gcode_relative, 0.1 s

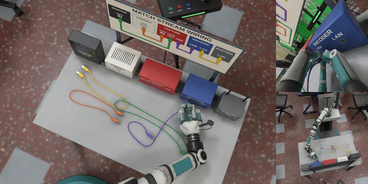R 810 -296 51, 85 51 -12, -24 17 -96, 6, tips 0 -10 143, 5 -1 141, 5 8 142, -4 13 144, -10 -7 143. Base. Camera 388 -238 1403, 27 13 -95, 42 -91 0

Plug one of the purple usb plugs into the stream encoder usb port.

G91 G1 X0.5 Y0.1 Z0.2 A0.0 B0.0 C0.0 S14.5
